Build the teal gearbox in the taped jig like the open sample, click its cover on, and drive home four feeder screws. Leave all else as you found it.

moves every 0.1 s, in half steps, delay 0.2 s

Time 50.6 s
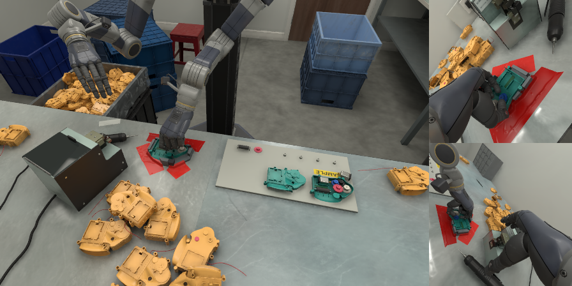C546 R419607410519594471550466421096t515488623i521606624m504606625r487607622l472604602e412613502 L468649393500600500557500582006t518469606i518438608m507457571r490459562l479461556e505607487

L516464501r500500502
L537464501498498501500r500500502l500500502
L559470500500494500500e504504502
L575480499501494502500r500501501e508506501
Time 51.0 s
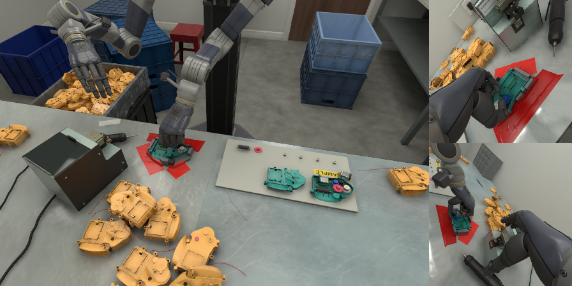C546 R419607410519594471550466421096t515488623i521606624m504606625r487607622l472604602e412613502 L469645393500600500557500582007t518469606i518437608m507457574r490459564l479461558e505607487

L585490499501494502500e519512499
L591494497500492500500e522516497
L594496498500492500500e523516494
L597498498500492500500e524516493
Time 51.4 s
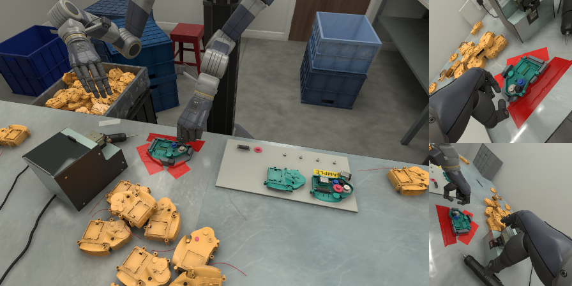C546 R419607410519594471550466421096t515488623i521606624m504606625r487607622l472604602e412613503 L484640393499600500553500585007t518469606i518437608m507457574r490460566l478461560e507609488

L599500499500490500500e525516490
L599502499500492500500e522514487
L598504497500492500500
L597506498500492500500
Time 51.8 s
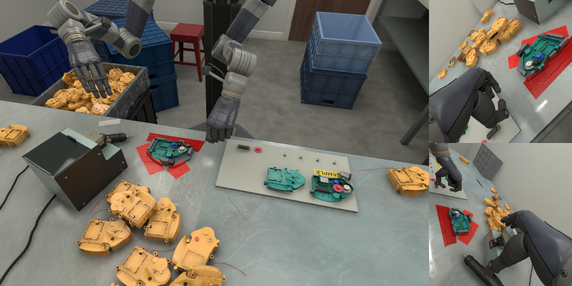C546 R419607410519594471550466421096t515488623i521606624m504606625r487607622l472604602e412613503 L505640392499600500547501588007t518469606i518437608m507457574r490460566l478461560e513613487

L590512500500492500500
L580518500500492500500
L563522500500494500500e514504488
L544528501500496500500e509502496
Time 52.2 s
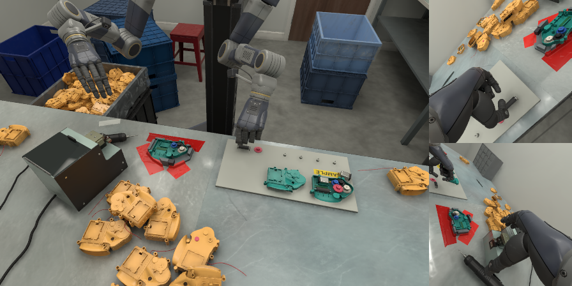C546 R419607410519594471550466421096t515488623i521606624m504606625r487607622l472604602e412613502 L526641392499600499542501591007t518469606i518437608m507457574r490460566l478461560e519616483

L524530500
L513526501
L504516502
hold
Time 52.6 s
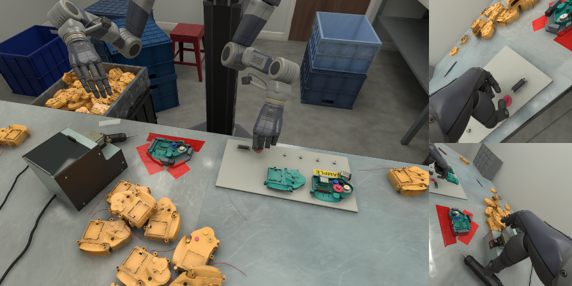C546 R419607410519594471550466421096t515488623i521606624m504606625r487607622l472604602e412613503 L536647391499600499539501592007t518469606i518437608m507457574r490460566l478461560e522617483

hold
L501500502
hold
hold
L501506502t500501500i500499500
